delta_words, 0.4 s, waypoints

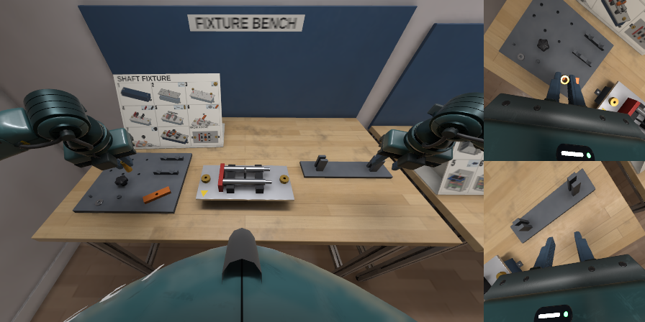R 398 339 321, 17 91 37, 92 -1 -40, 38. L -316 328 312, -16 91 38, 92 0 40, 15. Base. Head 0 46. Camera 491, 0 72 70, 100 0 0

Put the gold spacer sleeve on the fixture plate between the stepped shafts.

R right 0 L right 150 down 1 away 5 cw 11 close 14 E500500
